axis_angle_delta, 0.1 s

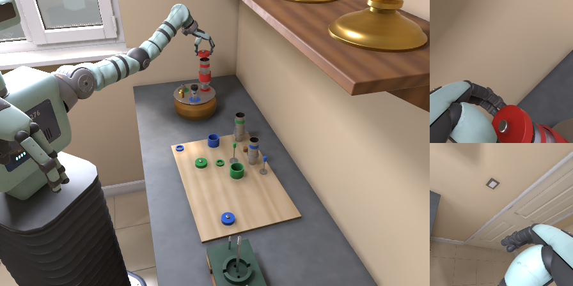R 496 -260 632, 0 0 -100, 100 0 0, 81, tips 13 -10 103, 18 89 104, 3 90 105. L 192 853 308, 1 -1 -100, -76 -65 0, 48, tips 12 -6 105, 20 -67 105, 5 -66 105. Base. Camera 841 -446 920, -33 71 -62, 91 42 0

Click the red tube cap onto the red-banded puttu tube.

right position: 0.0 0.0 0.0; rotation: 0.91 0.40 -0.07 0.1
left position: -0.2 0.6 -1.3; rotation: 0.86 0.44 -0.25 0.7; gripper: 3.4; thumb: 0.0 -1.4 -0.1; index: -0.1 0.7 -0.1; middle: 0.0 0.7 -0.2
base: 0.0 0.0 0.0
